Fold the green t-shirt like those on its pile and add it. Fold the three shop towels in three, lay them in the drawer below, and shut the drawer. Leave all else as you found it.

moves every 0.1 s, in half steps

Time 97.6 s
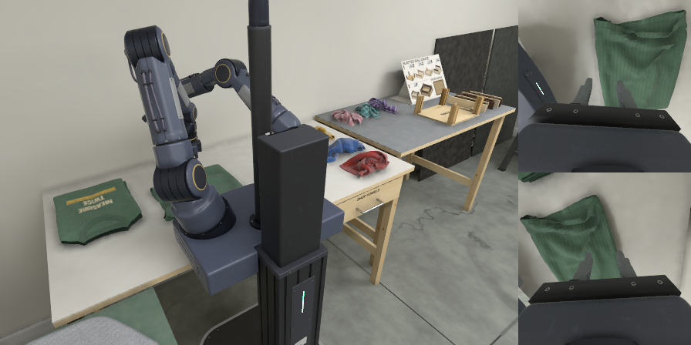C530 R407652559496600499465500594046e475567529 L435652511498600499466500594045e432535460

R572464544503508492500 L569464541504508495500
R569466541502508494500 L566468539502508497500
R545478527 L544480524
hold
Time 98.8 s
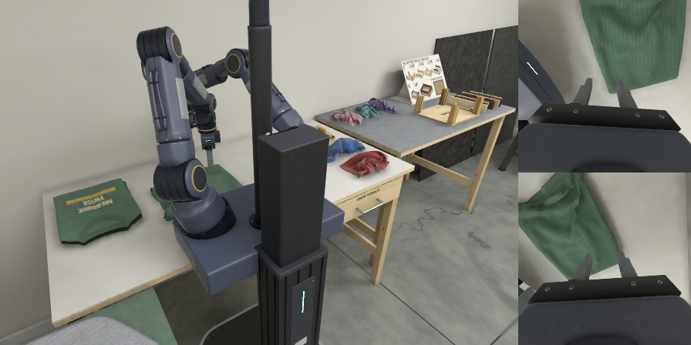C530 R423649570500600500484500599046e485560532 L452649521500600500485500599045e437536465

R528512517500524500500 L529512512500524500503
R526512515500526500500 L530514513501526498500
R529516518500528500503 L532516515501528498500
R529518518500530500500 L533520516500530500500
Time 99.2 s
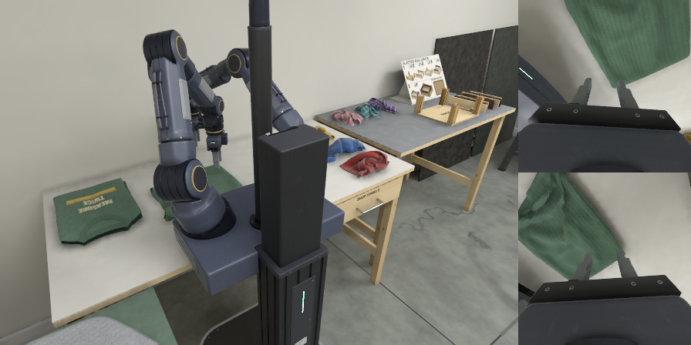C530 R429653574500600500505500600047e486560532 L458652525500600500505500600048e439538471

R531520519501532498500 L533522516500532500500
R529522518500532500500 L533522513500532500500
R528526517500534500500 L532522515501534498500e501520534
R526524515500534500500 L530524513501534498500e501522534
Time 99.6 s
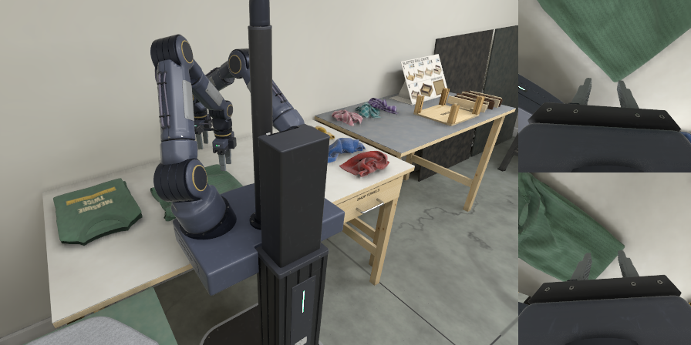C530 R435658579500600500530500595049e487560534 L465658528500600500530500595048e441542478

R525524514500534500500 L527526514500534500503e507522533
R523526513500534500500 L527528511502534501500e508524532
R521528512500534500500 L524528511502534501500e507524531
R520528510501530498500 L523528510500530500500e505524529
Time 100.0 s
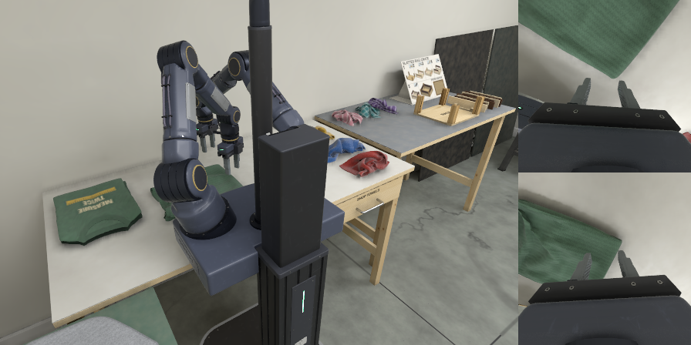C530 R439663582500600500551500586049e487562536 L470663531499600500551500586051e443547485

R517528508501526498500 L519528508501526498500e506524528
R515530507502526501500 L518530506501526498500
R515530507502524501500 L518530506500524500500
R513530505500522500500 L515530507500522500500
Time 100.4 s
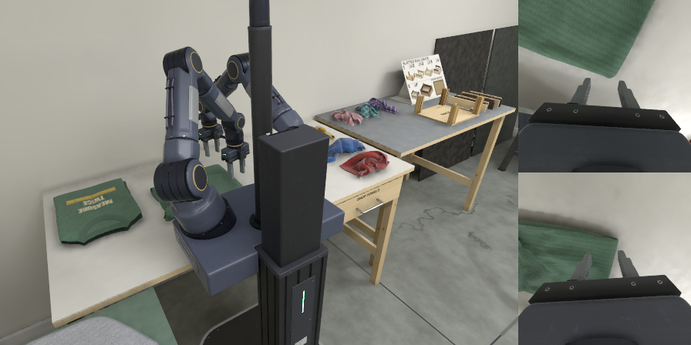C530 R443671584500600500568500573049e485565537 L474671534500600500568500573051e445552491

R512530504500522500500 L513530505500522500500
R509528505500520500500 L512528504500520500500
R509526502500518500500 L510528503501518498500
R508524503500518500500 L509526502501518498500
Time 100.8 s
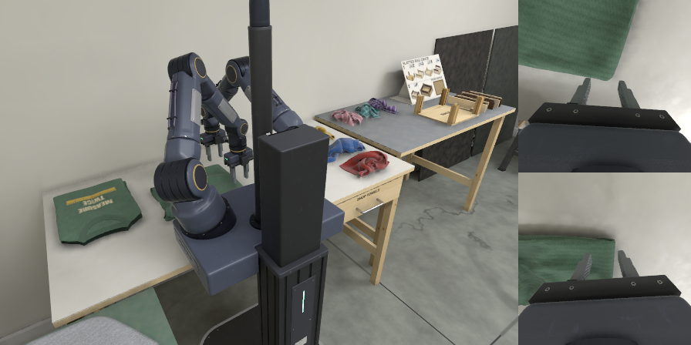C530 R445677585500600500578500562049e484568539 L477678535500600500578500562051e446557495

R506522502500516500500 L507524501500516500500
R504522501500514500500 L506520502502514501500
R504518498500512500500 L504518501500512500500
R501508498 L503510500
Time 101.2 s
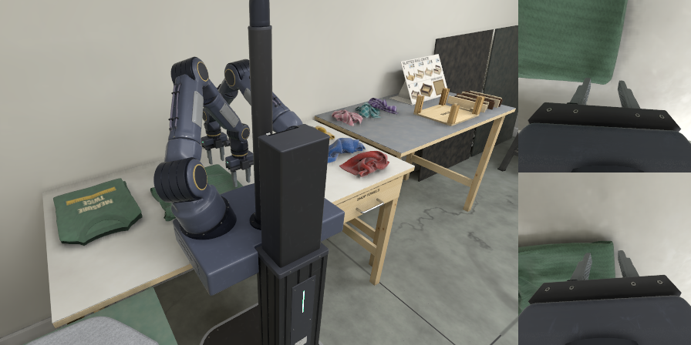C530 R446682586500600500584500554049e483571540 L478682536500600500584500554051e447561499

L501502498500502500500
hold
hold
R500512497 L498512499
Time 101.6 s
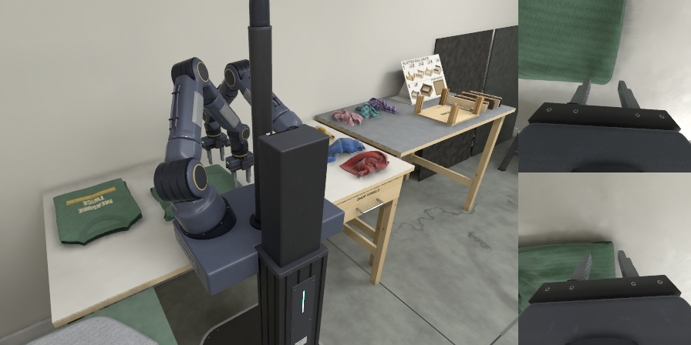C530 R446682586500600500584500554049e482571540 L478682536500600500584500554051e447561499

R499526494 L497526500
R499532494 L497532500
R498526496 L497528500
R498522496 L498522499
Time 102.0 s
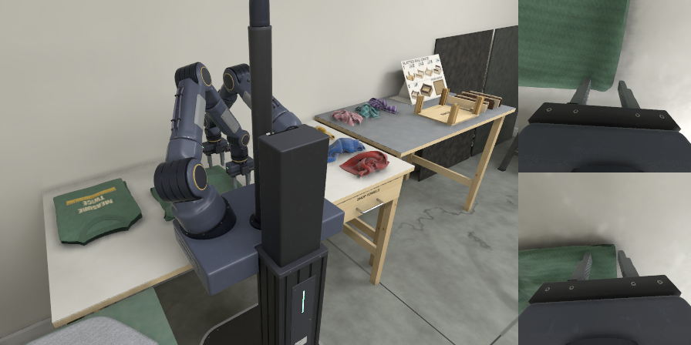C530 R446689585500600499584500554049e481575541 L477689536500600500584500554051e449565502

R500516497 L498518499
R500512497 L498512499
R500508497 L498506499
hold
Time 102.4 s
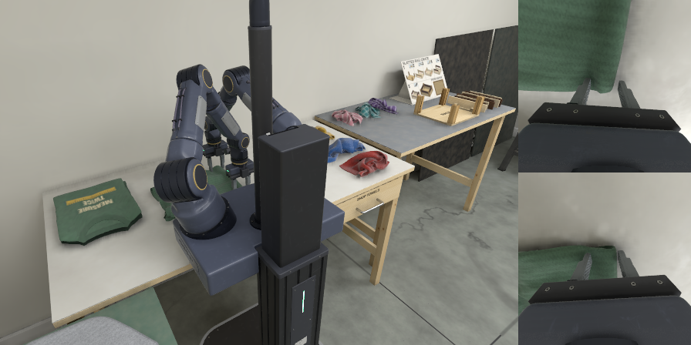C530 R445691585500600500584500554049e480577542 L477691536500600500584500554051e449567503

hold
R501500498501500498495 L501500498500500500494
hold
hold
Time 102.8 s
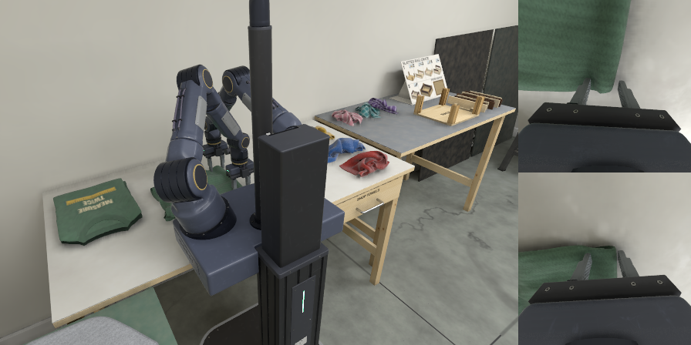C530 R445691585500600500584500554049e480577542 L477691536500600499584500554051e449567503

hold
hold
hold
R501500498500500500492 L501500498501500498494
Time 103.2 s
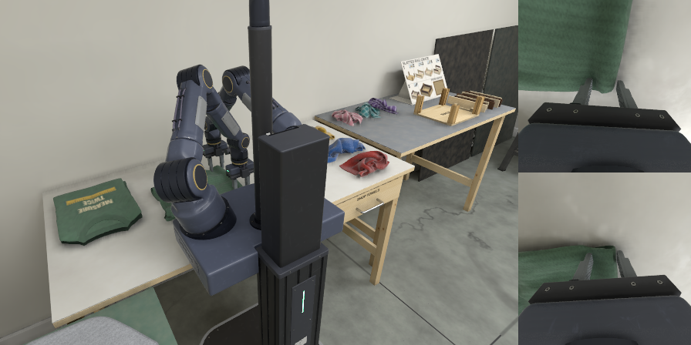C530 R445691585500600500584500554038e480577542 L477691536500600500584500554039e449567503

R500500497 L498500499
R498500496500500500496 L495500496500500500492
R497500495 L495500496
R497500495500500500493 L497500495502500501495
